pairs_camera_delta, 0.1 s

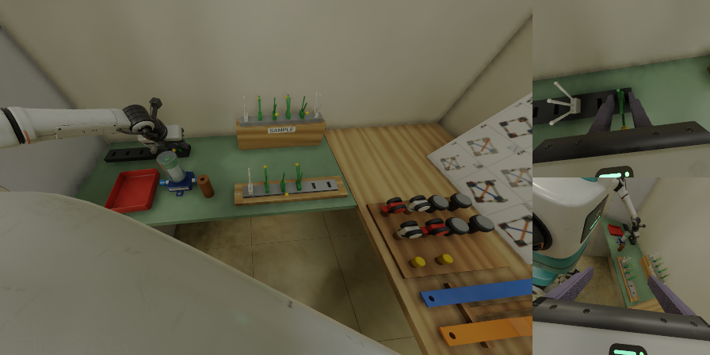R 258 51 105, -66 -2 75, 30 -92 24, 128. L -355 -128 732, -5 10 99, 100 -8 6, 34. Base. Head 24 51. Camera 531, 0 -62 -78

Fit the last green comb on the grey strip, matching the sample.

R: position x=+0 y=+0 z=+0 | L: position x=+0 y=+0 z=+0 rotation rx=+0.0 ry=-0.4 rz=+0.3 grip=-34 | base forward=+0 left=+0 turn_left=+0.0
